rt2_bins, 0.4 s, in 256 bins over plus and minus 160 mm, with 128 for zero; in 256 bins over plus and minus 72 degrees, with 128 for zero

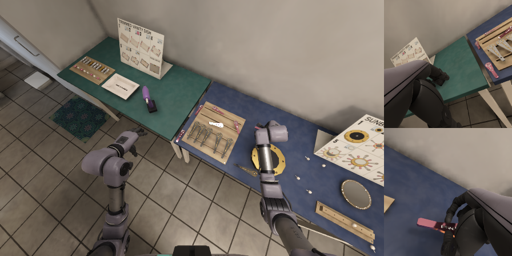R 532 -450 48, 6 3 -100, 72 -69 2, 6, tips 13 31 108, 22 59 110, 5 45 63, -12 43 55, -28 40 51. L 409 260 171, 13 -4 -99, -96 26 -14, 96, tips 15 12 123, 26 -105 124, 5 -106 125, -16 -106 122, -40 -102 103. Base. Head 0 66. Camera 220 0 786, 41 0 -91, 0 -100 0

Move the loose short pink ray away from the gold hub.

0 151 99 110 129 126 125 255 129 128 129 128 128 127 128 128 128 128 128 128 128 129 128 128 128 128 128 128 128 0 128 128 128 128 128 128 128 128 128 128 128 128 128 128 128 128 128 128 128 128
